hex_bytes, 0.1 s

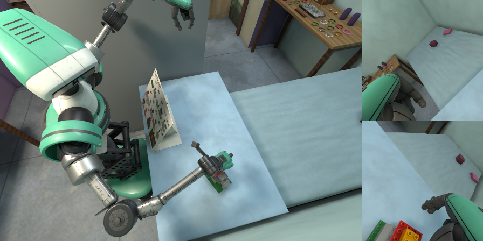R 157 804 255, -2 100 0, 83 1 56, 96, tips 16 -10 123, 23 103 125, 6 105 125, -10 40 66, -22 39 59. L 5 395 717, 11 99 2, -99 11 -4, 14, tips 15 -27 124, 15 -67 125, 7 -43 74, -10 -40 66, -21 -39 60. Base. Camera 1697, -2 85 53, 100 3 0

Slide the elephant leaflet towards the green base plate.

8F77FE7748117FD82C3EA7F48218057FF7EA8058007F3800800800800800800800800800800800800800DBC800800800800800800800800800800800800800800800800800800
